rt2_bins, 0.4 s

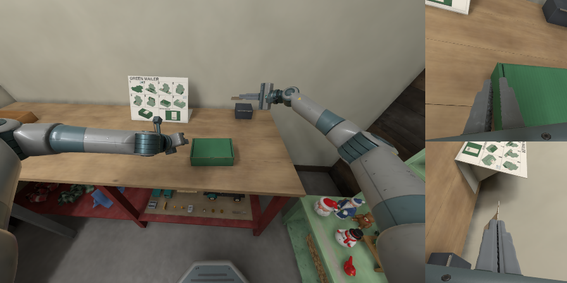R 904 -171 233, 62 73 -28, 42 0 91, 0. L 640 137 121, 71 -26 -65, 1 -93 38, 12. Base. Head 0 43. Camera 132 2 599, 73 -1 -68, -1 -100 0

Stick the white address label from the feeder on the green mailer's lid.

0 132 127 125 128 129 128 255 131 127 126 128 129 128 231 125 129 129 128 128
